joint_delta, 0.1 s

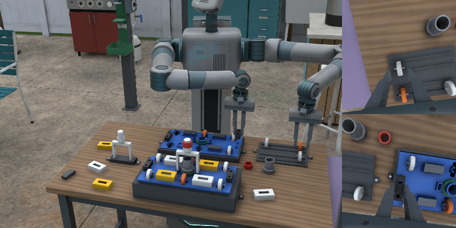R joints 91 0 -92 100 -89 88 -69, 474 133 101, 0 0 -100, -18 -98 0, 21. L joints 103 63 -110 109 93 -80 33, 553 400 85, 0 0 -100, -20 -98 0, 40. Torso joints 650. Base. Camera 2129 25 994, -89 -11 -44, -10 99 -4

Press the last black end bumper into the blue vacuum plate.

R478500480499474484501480 B500500500
